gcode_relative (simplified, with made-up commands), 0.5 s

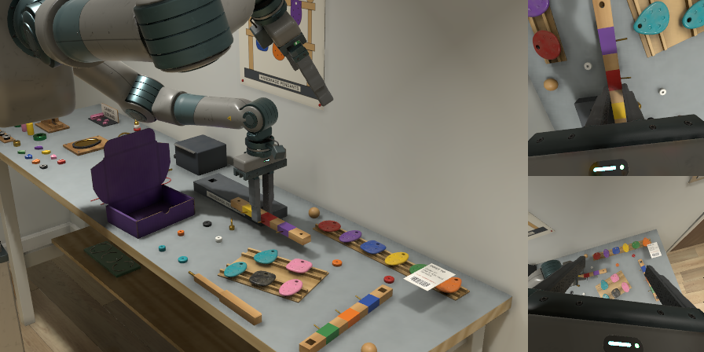R 476 -411 467, 57 7 -82, -24 -94 -24, 128. L 544 -127 50, 1 1 -100, -99 -11 -1, 25. Base. Camera -296 -1435 826, 50 77 -40, 83 -55 -2

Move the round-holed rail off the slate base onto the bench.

T2 G91 G1 X-2.0 Y-3.0 Z-17.1 A0.0 B0.0 C0.0 S17.2
